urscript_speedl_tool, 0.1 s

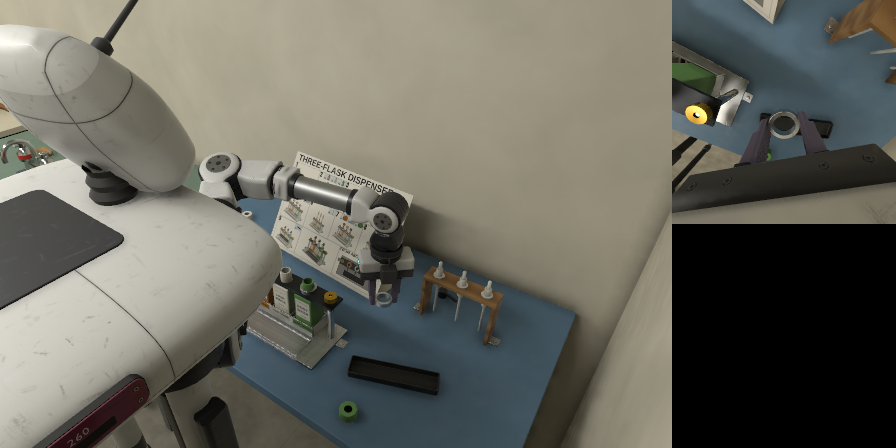R 96 695 744, 0 100 1, 99 0 10, 38. Base. Camera 852, -1 56 83, 100 1 0

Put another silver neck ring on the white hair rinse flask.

speedl(in_tool([0.120, -0.205, -0.032, 0.00, 0.00, 0.00]), a=5)
rq_move(190)
set_base([0.000, 0.000, 0.00])
